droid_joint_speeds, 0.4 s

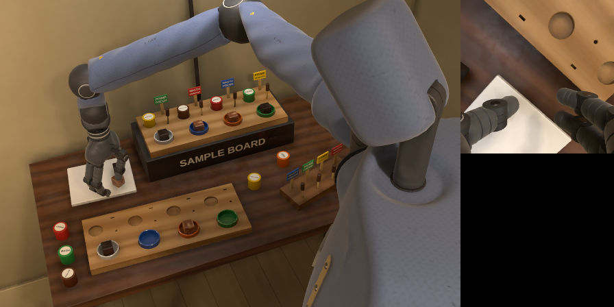R joints 87 52 -109 77 -69 3 44, 827 -528 98, 0 1 -100, 31 95 1, 44, tips 0 -34 177, 15 33 178, -15 32 178. Torso joints 884. Base. Camera 110 559 1298, 23 -71 -66, -96 -27 -4

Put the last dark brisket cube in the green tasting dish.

[-0.07, -0.04, 0.04, -0.45, -0.03, 0.11, 0.34, 0.71, 0.000, 0.000, 0.000, 0.000, 0.000, 0.000, 0.000, 0.000, 0.000, 0.009, 0.000, 0.000, 0.000]
